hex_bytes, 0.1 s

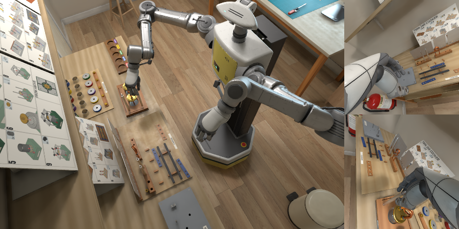R -295 1029 797, 0 100 2, -34 1 -94, 17, tips 16 34 135, 25 67 135, 7 67 135, -11 44 71. L 75 806 396, 0 100 0, 77 0 64, 35, tips 14 -25 134, 26 -77 136, 7 -77 135, -11 -43 71. Base. Camera 2061, -7 85 52, 100 8 0

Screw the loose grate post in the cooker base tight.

7FB7FD8018067FD5ACD63800800800800800800800800800800800800800800800800800800A95800800800800800800800800800800800800800800800
